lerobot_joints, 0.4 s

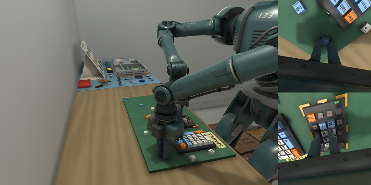R joints 89 11 -113 93 -89 67 81, 403 1 50, -5 0 -100, 0 -100 0, 20. L joints 90 27 -119 79 -88 61 -99, 527 169 28, 5 3 -100, -49 87 0, 16. Torso joints 394. Base. Camera 709 652 447, -20 -91 -37, -97 23 -3
{"right_j1.pos": 89.0, "right_j2.pos": 10.9, "right_j3.pos": -113.1, "right_j4.pos": 92.6, "right_j5.pos": -88.8, "right_j6.pos": 67.2, "right_j7.pos": 81.0, "right_grip.pos": 18, "left_j1.pos": 89.7, "left_j2.pos": 27.1, "left_j3.pos": -119.0, "left_j4.pos": 79.0, "left_j5.pos": -87.7, "left_j6.pos": 60.8, "left_j7.pos": -98.7, "left_grip.pos": 14, "t1.pos": 394.3, "forward.pos": 0.0, "left.pos": 0.0, "turn_left.pos": 0.0}

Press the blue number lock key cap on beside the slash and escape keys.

{"right_j1.pos": 89.9, "right_j2.pos": 10.9, "right_j3.pos": -113.6, "right_j4.pos": 93.8, "right_j5.pos": -90.9, "right_j6.pos": 66.6, "right_j7.pos": 83.0, "right_grip.pos": 18, "left_j1.pos": 90.7, "left_j2.pos": 27.6, "left_j3.pos": -118.7, "left_j4.pos": 80.1, "left_j5.pos": -87.4, "left_j6.pos": 61.7, "left_j7.pos": -98.5, "left_grip.pos": 10, "t1.pos": 394.2, "forward.pos": -0.2, "left.pos": 0.1, "turn_left.pos": 0.0}
